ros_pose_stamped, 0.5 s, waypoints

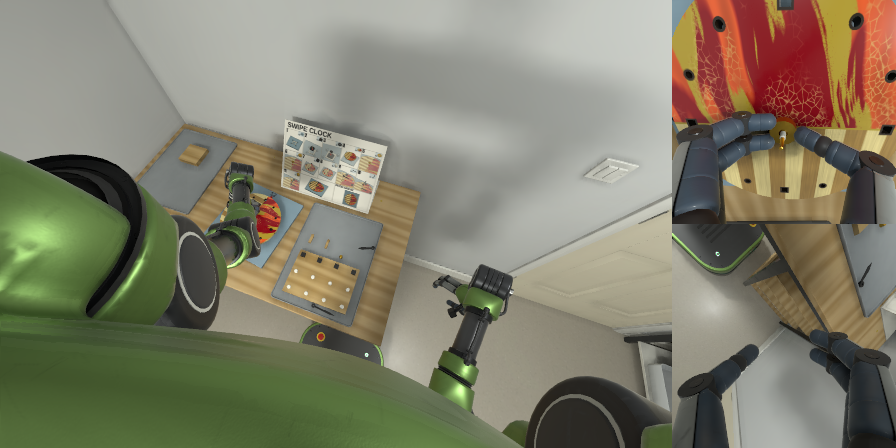R 385 -252 978, 24 35 -91, 52 74 42, 56, tips 0 -37 145, 12 36 147, -12 36 147. L 447 528 900, 6 -3 -100, -97 25 -6, 17, tips 0 18 129, 12 -16 130, -12 -16 130. Base. Camera 93 23 1828, 43 16 -89, 34 -94 0
right_pose: {position: {x: 0.3846, y: -0.2516, z: 0.9780}, orientation: {x: 0.293, y: 0.931, z: 0.207, w: 0.064}}
right_gripper: {position: 0.0557}
right_thumb: {thumb_x: 0.0000, thumb_y: -0.0368, thumb_z: 0.1449}
right_index: {index_x: 0.0115, index_y: 0.0360, index_z: 0.1467}
right_middle: {middle_x: -0.0115, middle_y: 0.0360, middle_z: 0.1466}
left_pose: {position: {x: 0.4474, y: 0.5278, z: 0.9001}, orientation: {x: -0.612, y: 0.790, z: -0.029, w: 0.015}}
left_gripper: {position: 0.0175}
left_thumb: {thumb_x: 0.0000, thumb_y: 0.0184, thumb_z: 0.1291}
left_index: {index_x: 0.0115, index_y: -0.0162, index_z: 0.1305}
left_middle: {middle_x: -0.0115, middle_y: -0.0161, middle_z: 0.1304}
base: {forward: 0.0000, left: 0.0000, turn_left: 0.000}

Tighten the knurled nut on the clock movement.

right_pose: {position: {x: 0.3847, y: -0.2517, z: 0.9779}, orientation: {x: 0.293, y: 0.931, z: 0.208, w: 0.064}}
right_gripper: {position: 0.0558}
right_thumb: {thumb_x: 0.0000, thumb_y: -0.0369, thumb_z: 0.1449}
right_index: {index_x: 0.0115, index_y: 0.0364, index_z: 0.1467}
left_pose: {position: {x: 0.4471, y: 0.5280, z: 0.9010}, orientation: {x: 0.005, y: 1.000, z: -0.027, w: -0.001}}
left_gripper: {position: 0.0026}
left_thumb: {thumb_x: 0.0000, thumb_y: 0.0127, thumb_z: 0.1259}
left_index: {index_x: 0.0115, index_y: -0.0119, index_z: 0.1283}
left_middle: {middle_x: -0.0115, middle_y: -0.0123, middle_z: 0.1288}
base: {forward: 0.0000, left: -0.0001, turn_left: 0.000}
